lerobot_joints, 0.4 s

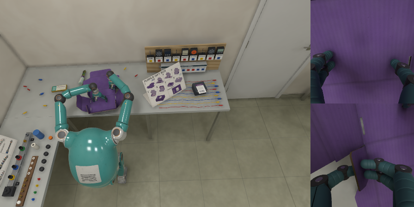R joints 133 49 -83 62 102 -95 -48, 653 -134 57, 7 0 -100, -1 100 0, 2, tips 0 -11 130, 12 5 129, -12 10 131. L joints 138 45 -89 86 -71 86 159, 536 19 18, 1 -1 -100, 0 100 -1, 113, tips 0 66 145, 12 -65 146, -12 -63 147. Torso joints 310. Base. Camera -598 -571 1646, 55 2 -83, -2 -100 -4
{"right_j1.pos": 133.3, "right_j2.pos": 49.1, "right_j3.pos": -82.6, "right_j4.pos": 61.6, "right_j5.pos": 101.8, "right_j6.pos": -94.6, "right_j7.pos": -48.3, "right_grip.pos": 1, "right_thumb_x.pos": 0.0, "right_thumb_y.pos": -11.0, "right_thumb_z.pos": 129.6, "right_index_x.pos": 11.5, "right_index_y.pos": 5.4, "right_index_z.pos": 128.7, "right_middle_x.pos": -11.5, "right_middle_y.pos": 10.1, "right_middle_z.pos": 130.6, "left_j1.pos": 137.7, "left_j2.pos": 45.4, "left_j3.pos": -88.7, "left_j4.pos": 86.4, "left_j5.pos": -70.7, "left_j6.pos": 85.8, "left_j7.pos": 158.9, "left_grip.pos": 90, "left_thumb_x.pos": 0.0, "left_thumb_y.pos": 65.8, "left_thumb_z.pos": 145.0, "left_index_x.pos": 11.5, "left_index_y.pos": -65.2, "left_index_z.pos": 146.4, "left_middle_x.pos": -11.5, "left_middle_y.pos": -63.3, "left_middle_z.pos": 146.6, "t1.pos": 309.7, "forward.pos": 0.0, "left.pos": 0.0, "turn_left.pos": 0.0}

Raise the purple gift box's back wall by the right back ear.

{"right_j1.pos": 134.0, "right_j2.pos": 59.5, "right_j3.pos": -80.9, "right_j4.pos": 85.4, "right_j5.pos": 98.0, "right_j6.pos": -90.1, "right_j7.pos": -34.4, "right_grip.pos": 0, "right_thumb_x.pos": 0.0, "right_thumb_y.pos": -3.4, "right_thumb_z.pos": 124.9, "right_index_x.pos": 11.5, "right_index_y.pos": 1.0, "right_index_z.pos": 126.7, "right_middle_x.pos": -11.5, "right_middle_y.pos": 0.7, "right_middle_z.pos": 126.3, "left_j1.pos": 135.9, "left_j2.pos": 45.1, "left_j3.pos": -89.6, "left_j4.pos": 86.3, "left_j5.pos": -71.4, "left_j6.pos": 84.6, "left_j7.pos": 158.2, "left_grip.pos": 91, "left_thumb_x.pos": 0.0, "left_thumb_y.pos": 66.6, "left_thumb_z.pos": 145.4, "left_index_x.pos": 11.5, "left_index_y.pos": -65.1, "left_index_z.pos": 146.9, "left_middle_x.pos": -11.5, "left_middle_y.pos": -65.1, "left_middle_z.pos": 146.9, "t1.pos": 309.1, "forward.pos": -0.1, "left.pos": -0.1, "turn_left.pos": 0.0}
